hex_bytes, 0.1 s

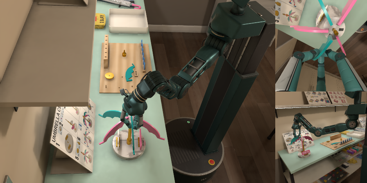R 49 913 673, 1 99 -13, 100 0 9, 2, tips 0 -13 152, 6 3 151, -6 3 150. Base. Camera 1183, 5 72 69, 100 -7 0

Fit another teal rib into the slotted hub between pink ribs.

80380D81D7FB8027E4F82800800800800800800800800800800800800
